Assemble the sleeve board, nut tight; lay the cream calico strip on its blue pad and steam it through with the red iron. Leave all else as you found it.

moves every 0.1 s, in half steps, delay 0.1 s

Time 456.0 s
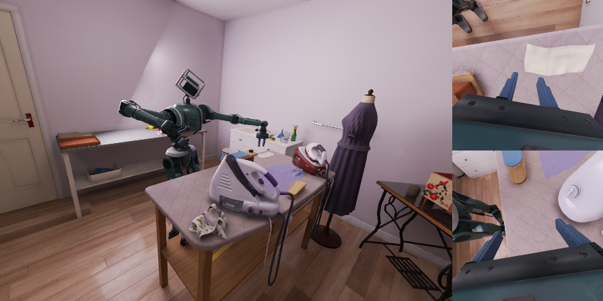C519 R449606525544580542568501426109e358546533 L595640688500600500591500541040e527583719

L502534501498486499500
L502516501500492500500
L500508500
hold
hold
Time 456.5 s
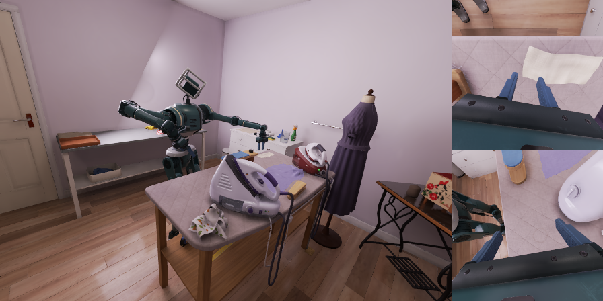C519 R449606525544580542568501426109e358546533 L595647688500600500586500550040e527587718

hold
hold
hold
R500500497
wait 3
L500512503
L499528507500498500500
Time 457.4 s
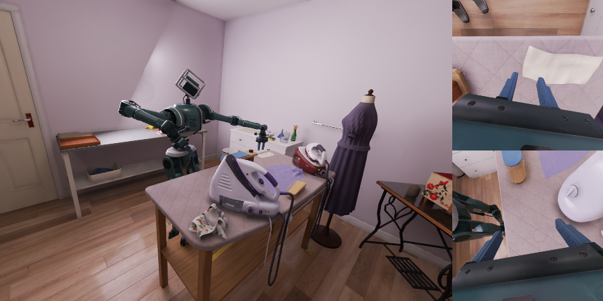C519 R448606525544580542568501426109e358546533 L595647688500600500587500550040e527587718

L498544512
L497552516
L497554513
L499546507
L502532501499498502500
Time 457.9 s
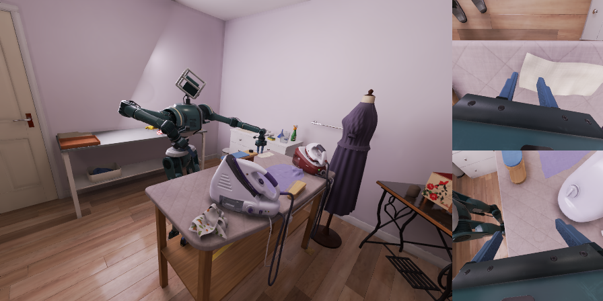C519 R448606525544580542568501426109e358546533 L594658691500600500586500551040e526591718

L500522500
L500510500
hold
hold
hold
